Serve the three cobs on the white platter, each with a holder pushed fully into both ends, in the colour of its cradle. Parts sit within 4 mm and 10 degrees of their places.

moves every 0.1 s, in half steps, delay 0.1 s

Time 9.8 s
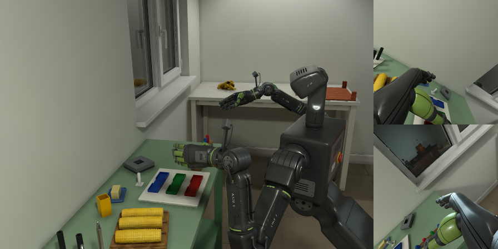C520 R549622666424537447448513584096t515488623i521606624m504606625r487607622l472604602e663642660 L503611506491526596600502509096t515512623i521394624m504394625r487393622l472396602e540675445

hold
R500496500 L500496500
R500488500e500488500 L500488500e500488500
R500476500e500476500 L500476500e501476501
R500464500e501464499 L500464500e501466501
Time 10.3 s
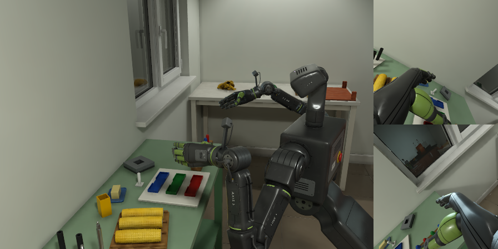C520 R549619666424537447448513584096t515488623i521606624m504606625r487607622l472604602e663640660 L503608506491526596600502509096t515512623i521394624m504394625r487393622l472396602e540672445

R500456500e499458501 L500456500e499458499
R500448500e494458503 L500448500e495448494
R500450500e494460503 L500450500e495450494
R499458501e499462501 L499458501e500460500
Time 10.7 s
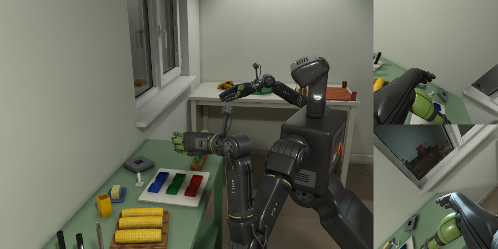C520 R549609666424537447448513584096t515488623i521606624m504606625r487607622l472604602e662631661 L503598506491526596600502509096t515512623i521394624m504394625r487393622l472396602e539661444

R499460501e500460500 L500458500e501460501
R500458500e501456499 L500458500e501458501
R501456499e503456500 L500458500e500458500
R501460499e501460499 L500460500e501462501
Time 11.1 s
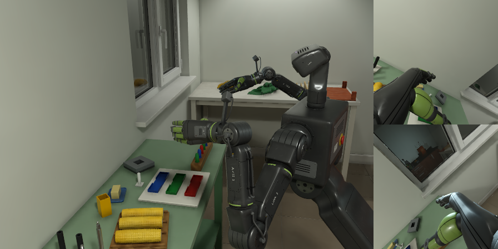C520 R549599666424537447448514584096t515488623i521606624m504606625r487607622l472604602e663621661 L503589506491526596600502509096t515512623i521394624m504394625r487393622l472396602e539652444

R500456500e500460500 L500456500e500458500
R500456500e500458500 L500456500e500458500
R500458500e500458500 L500458500e500460500
R500460500e500460500 L501460499e501462501
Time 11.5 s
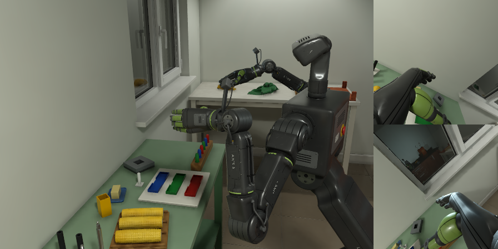C520 R549590666424537447448514584096t515488623i521606624m504606625r487607622l472604602e662612661 L503580506491526596600502509096t515512623i521394624m504394625r487393622l472396602e539643444

R500458500e500458500 L501458499e501460501
R501458499e501456499 L501456499e500458500
R501458499e503458500 L500458500e501460501
R501460499e501458499 L500460500e503462503
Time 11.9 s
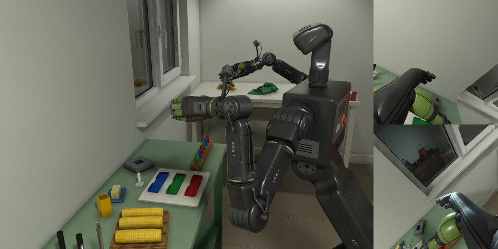C520 R549581666424537447448514584096t515488623i521606624m504606625r487607622l472604602e663603661 L503570506491526596600501509096t515512623i521394624m504394625r487393622l472396602e539634444

R500466500e504458499 L503466500e505468506
R500476500e506468497 L503476500e505478506
R501486499e504486499 L501488499
hold
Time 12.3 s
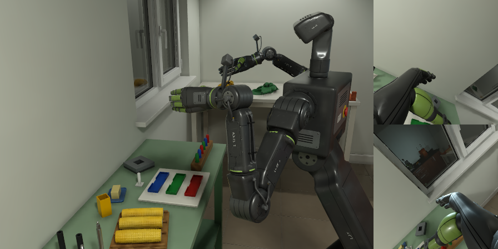C520 R549576667424537447448514584096t515488623i521606624m504606625r487607622l472604602e663596660 L502565506491526596600501509096t515512623i521394624m504394625r487393622l472396602e540629445

hold
hold
hold
hold
B501498505
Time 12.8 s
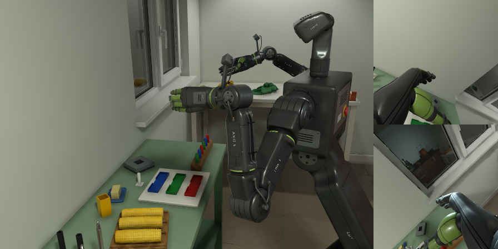C520 R549576666424537447448514584096t515488623i521606624m504606625r487607622l472604602e663596660 L503565506491526596600501509096t515512623i521394624m504394625r487393622l472396602e540629445

B503493517
B507485532
R503500506 L503496506 B510479547
B512474558
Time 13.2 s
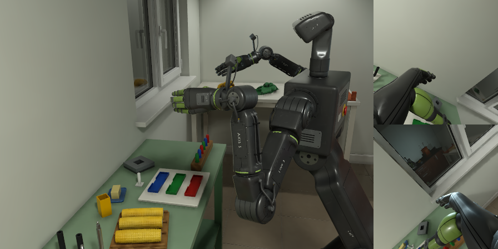C520 R541575665427537442442513581096t515488623i521606624m504606625r487607622l472604602e653596670 L505565502484525595599501516096t515512623i521394624m504394625r487393622l472396602e549629444

B514471565
B515470568
B515471567
B514473562
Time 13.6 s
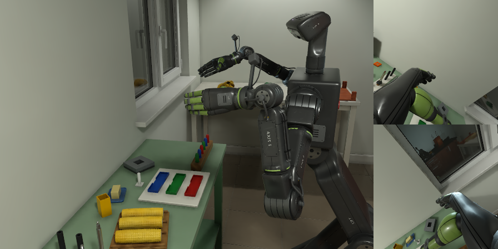C520 R518576663441536428427514567096t515488623i521606624m504606625r487607622l472604602e626596689 L516565496465526590594502535096t515512623i521394624m504394625r487393622l472396602e571629447

B511477553
B508482540
B505489524
B502496509
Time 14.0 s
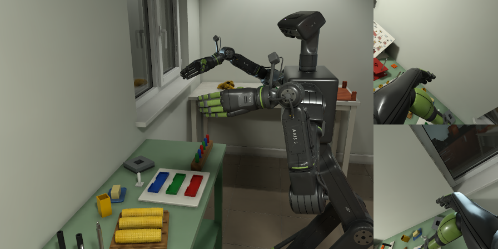C520 R501576657452536420418514556096t515488623i521606624m504606625r487607622l472604602e608596697 L524565492452526584587502549096t515512623i521394624m504394625r487393622l472396602e584629451

hold
hold
hold
hold
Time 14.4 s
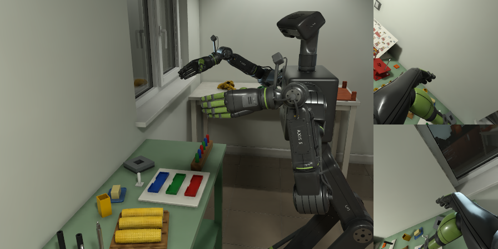C520 R501576655452537420418513555096t515488623i521606624m504606625r487607622l472604602e607596697 L524565490452525584587501549096t515512623i521394624m504394625r487393622l472396602e584629450

hold
Rm500498500
Ri498500500m500481499r500489501l500498501
Ri496500500m500456485r500458494l502476507
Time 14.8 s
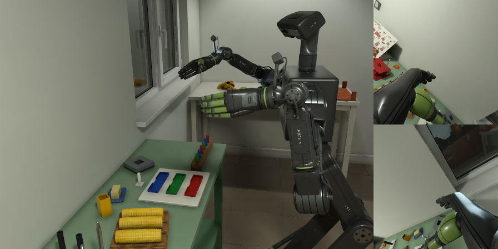C520 R501576656452537420418514555096t515488623i521606624m504605625r487606622l472604602e607596697 L524565491452526584587501549096t515512623i521394624m504394625r487393622l472396602e584629450

Ri495500500m502444462r502436467l506446496
Rm502457456r503448447l507438468
Ri498500500m502481468r502477454l504461454
Rr501496475l502488462
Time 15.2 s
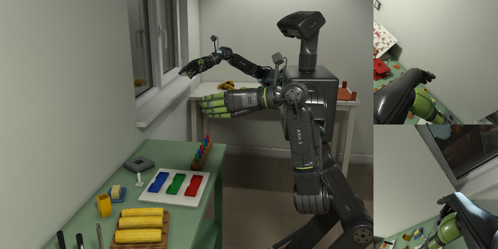C520 R501576656452537420418514555072t515488623i516604624m506545586r490540581l478542588e607596697 L524565491452526584587501549096t515512623i521394624m504394625r487393622l472396602e584629450

Rm500499494r500500493l500501483
Rt500501500i499499500m500500495r500500497l501500495 Lt500499500i500501500m500501500r500501500l500501500
R503500500497500500500t500511501i499489501r500500498l500500498 L501500499t500489501i500512501m500512500r500512500l500509505
R504502499492498500500t500512501 L499504499501498499500i500513501l500508504
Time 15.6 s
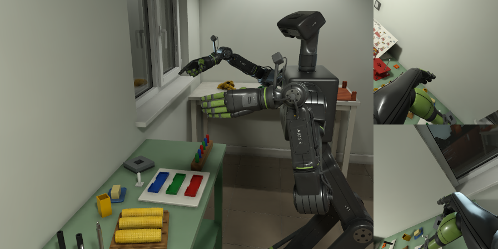C520 R501576656452536420418514555070t515489623i515604624m506544575r490540567l479539561e608596697 L524565491452526584587502549096t515511623i521396625m504394625r487394622l472397603e584629450

R504508496482494498500t500515501i500485501l500500499 L492512497t500485501i500513501m500512500r500512500
R506516495472492496500t500513500i500487500 L487520495500496497500t500487500i500512500m500512500r500512500l501510504
R506526492461490493500t499513500i500487500 L483530494502492496500t500487500i500511500m500512500r500512500l500510502
R509534489448488491500t500513500i500488500 L479540492503490494500t500494500i500502500m500502500r500506500l500505501
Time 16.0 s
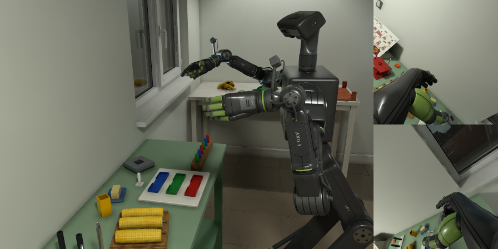C520 R502579655457523413416525548043t515506624i515586625m506544574r490540566l478539560e610599697 L522569490450526583586500552066t515494624i521413626m504411625r488411622l473409609e585632453

R510542488438486489500t500512500i500488500 L473546492502490493500t501477497i500510499m500506499r500505500l500505500
R509546486434486487500t500510500i500488500 L472550490500490492500t500492500i500505500m500503500
R508546485433490486500t500509500i500495500 L472552490499490490500t502476495i500516498m500510499l500502500
R509548483430492486500t500499500i500498500 L473552492498488491500t499510501i500497500m500501500
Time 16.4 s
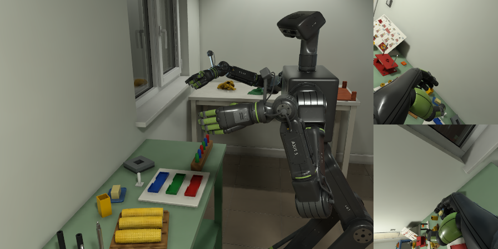C520 R503587652466483407416549522023t515520624i515572625m506544574r490540566l478539560e613612693 L515579488446528579581494558043t516478624i521422625m504418625r488418622l473416609e589638457

R509548483430494486500t501511498i502486497m500500499r500500499l501500499 L473552492496488493500
R508548482431498487500t500503500i500497500m501500500r500501500l501500500 L476552492496488493500
R507548480431502487500t501518496i502484496m500500499r500501499l500500499 L476550492495488491500
R507548480433504486500t500500501i499502501m500500501r500500501l500500501 L478550493492488491500
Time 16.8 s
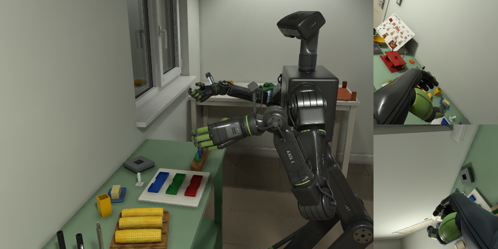C520 R505597649465441427421560489012t515527624i516564624m507543574r490540566l479539559e617631682 L509591486441533574576491565052t515486624i521419625m504419625r488418622l473416609e593642461

R505544482436506483500t500496501i499505501 L479548495492488491500
R505544482437510482500 L479548495493488493500
R504544483440512479500 L480546496493486493500
R504542483443514476500 L480546496492486491500
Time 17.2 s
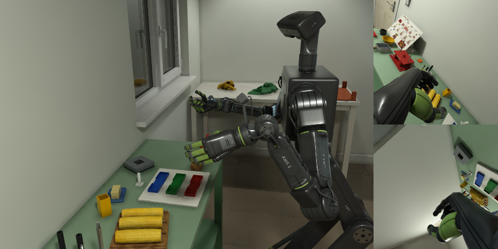C520 R505606646452419465427559464015t515526624i515568625m506543575r490540566l479539560e623644668 L503602485437541566569490572053t515487624i521419625m504418625r488418622l473416609e596644464

R505538485446514474500 L482544498492486491500
R503538486449514474500 L482544498493486493500
R503538486453512473500 L483542499493486493500
R505536487456510470500 L483542499493486493500
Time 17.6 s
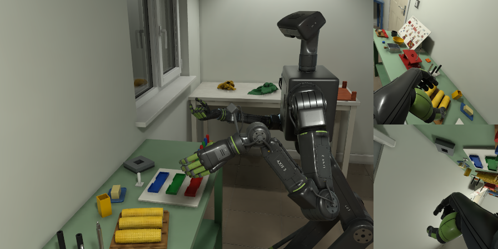C520 R505616645435424504434554448016t515525625i515568625m506543575r490540566l479539560e628649660 L499613483433548557560490579053t515487624i521419625m504418625r488418622l473416609e597646467

R505534490457508468500 L483540499495486491500
R506534492459506467500 L480540499496484490500
R507534490459502467500 L480542499496484490500
R509532489460500466500 L483542499496484490500e488506511
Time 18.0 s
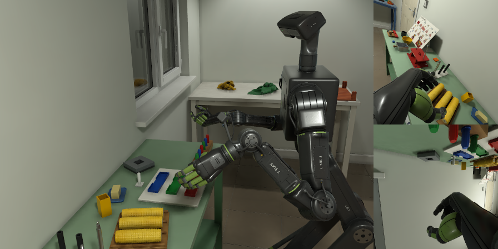C520 R505625643420448530443550434016t515525625i515568625m506543575r490540566l479539560e630646664 L494622482430554547550490586053t515487624i521419625m504418625r488418622l473416609e595648470

R510530491460500466500 L482542498495484488500e486504508
R513532491460500466500e494478529 L482540498496484487500e478504512
R516532488461498463500e493476531 L480542499496484487500e472506514
R517532489461498463500e490470536 L479544498495482486500e470506514
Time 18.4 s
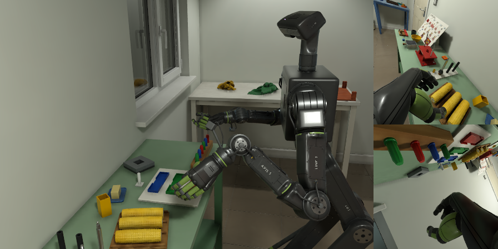C520 R508634641411482541455541420016t515525625i515568625m506543575r490540566l479539560e628641671 L490632481430561536537488592053t515487624i521419625m504418625r488418622l473416609e590650473

R519532488459498461500e487466539 L479544498495482483500
R520530490459498459500e487464539 L479544498494482481500
R522532488458498457500 L478546496491480481500
R523534487459496456500 L478548496488480481500
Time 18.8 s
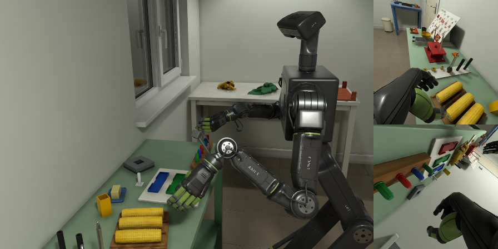C520 R512643639411522539467526409016t515525625i515568625m506543575r490540566l479539560e626633679 L485643480434571524522488597053t515487624i521419625m504418625r488418622l473416609e582650477

R525534488461496454500 L478550496488480481500
R523532490464498455500 L478548496488480481500
R520530490468498459500 L482542498488484484500
R517524492475496466500 L486534499489486488500
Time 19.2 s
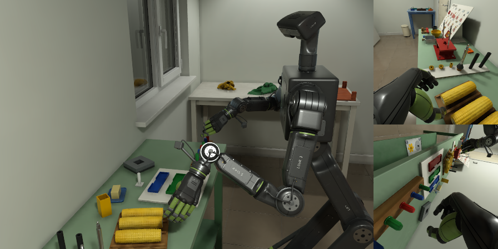C520 R517652636424560526474509404016t515525625i515568625m506543575r490540566l479539560e621624687 L479654478443582507505495600053t515487624i521419625m504418625r488418622l473416609e574650482

R514518495481496477500 L490524498493490493500e478496509
R510510496488498484500 L496514498496494496500
R506502495 L500506497
R503498497497500497500
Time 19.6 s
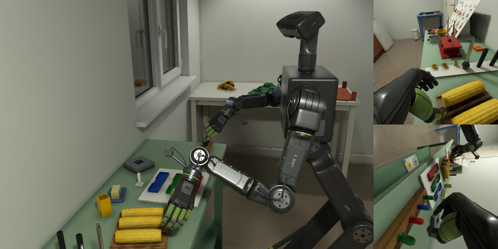C520 R520656634435574516476501403016t515525625i515568625m506543575r490540566l479539560e619622688 L478659477447585499498500600053t515487624i521419625m504418625r488418622l473416609e571650484

R501498499 L501498499500500500500
hold
hold
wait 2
R504496499 L501496499
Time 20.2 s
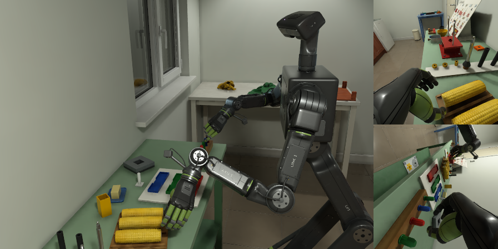C520 R520656634435575516476500403016t515525625i515568625m506543575r490540566l479539560e619622688 L477660477447585499498500600053t515487624i521419625m504418625r488418622l473416609e571650484

hold
hold
R501500499 L500498500
R497506500 L487500498500500494500
R491512502 L470506497502498487500
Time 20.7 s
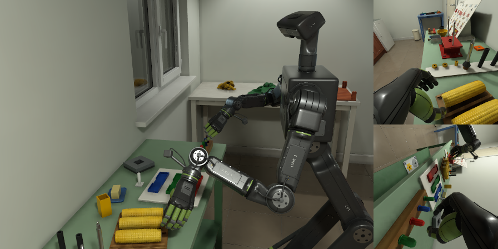C520 R520656634435575516476500403016t515525625i515568625m506543575r490540566l479539560e619622688 L477659477448585499498500600053t515487624i521419625m504418625r488418622l473416609e569649484

R484524506500502500500 L448512496501498480500
R480532508 L429514497500498473500
R481534509500502500500 L424516497500498470500
R484534506500502500500 L431518496501498475500
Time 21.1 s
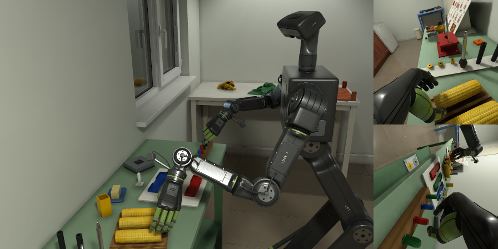C520 R516663636436575516475500403016t515525625i515568625m506543575r490540566l479539560e617625686 L464663476463593499496500600053t515487624i521419625m504418625r488418622l473416609e551641491

R491530505501502501500 L453520497501500483500
R499526501e502518487 L473524497500500492500
R504522499 L487528498
R504518499 L493528498
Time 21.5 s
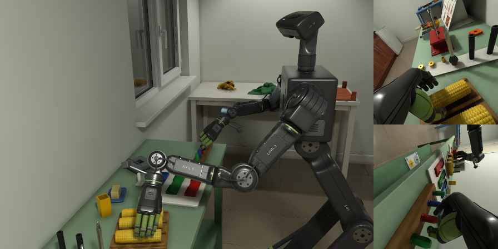C520 R514670637436575517474500403016t515525625i515568625m506543575r490540566l479539560e617629684 L455669476474597499495499600053t515487624i521419625m504418625r488418622l473416609e543635495

R501514499 L497524500
R500510500 L500514500
L500506500
hold
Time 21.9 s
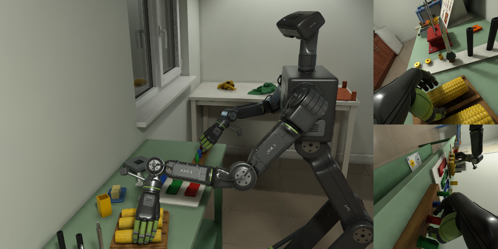C520 R514673637436574517474500403016t515525625i515568625m506543575r490540566l479539560e617629683 L454673476474597499495499600053t515487624i521419625m504418625r488418622l473416609e543635496

hold
L503498500499500499500
hold
hold
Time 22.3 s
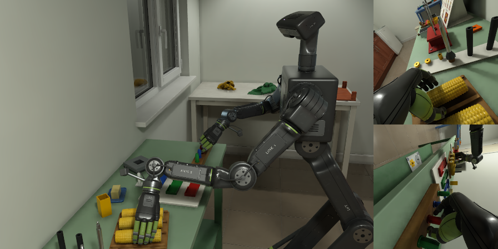C520 R514673637436574517474500403016t515525625i515568625m506543575r490540566l479539560e617629683 L454673476475597499495500600053t515487624i521419625m504418625r488418622l473416609e542635496

Rt500506500i500495500 Lt500494500i500505500m500504500r500505500l500505500
hold
Rt500506500i500495500 Li500505500m500504500r500505500
Rt500505500i501495500 Lt500496500i500505500m500504500r500505500l500504500
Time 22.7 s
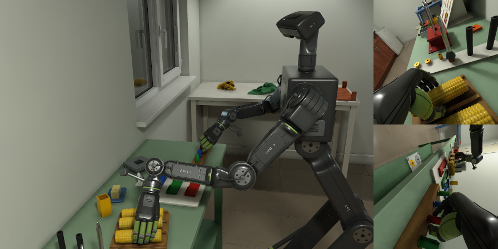C520 R514673637436574517474500403009t515530625i515564625m506543574r490540566l479539560e617629683 L454673476475597499495500600044t515482624i521423625m504422625r488423622l472421609e542635496

Rt500505500i501495500 Lt500496500i500505500m500504500r500505500l500505500
Rt500505500i501495500 Li500499500m500504500r500505500
Rt500504499i500495499l500500499 Lt500501500i500499500m500504500r500500499l500504500
Rt501514495i502484494m500500497r500500498l500500498 Lt500499500i500501500m500499500r500501500l500504500
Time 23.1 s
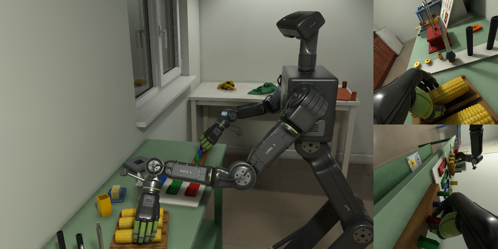C520 R514673637436574517474500403005t515533625i516562626m506543575r490540566l479539560e617629683 L454673476475597499495500600041t515481625i521424625m504426625r487426622l472426609e542635496

Rt502524490i504475489r500500497l501500497 Lt501488498i500507499m500502500r500502500l500503500
Rt503528488i505473487m500500497 Lt502476495i500512498m500504499r500502500
Rt503528488i505473487m500500497r500500497l501501497 L501496499t502470491i499515496m500507498r500504499
R503492500m500500497r500500497 L501488499t502472492i499515497m500507498r500505499
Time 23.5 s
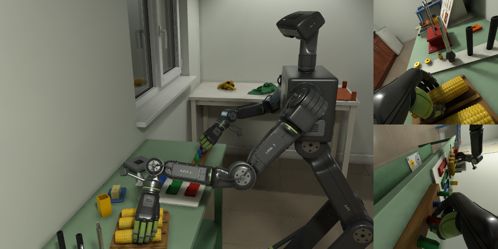C520 R514673637436574517474500403002t515534624i516560625m506544571r490540563l479539557e617629683 L454673476475597499495500600038t515479624i521426625m504426625r487426622l472428609e542635496

R503484500m500500497l500500498 L503478500t502472492i499517497m500509498l500502500
R503470500m500500497r500500497l500500498 L504462504501504501500t501473492i500517496
R501460501 L507448513504510504500r501505499e506502483
R501448501496500498500m500500497r500501497l500501498 L517442533507520510500i500517496l500502500e524516478
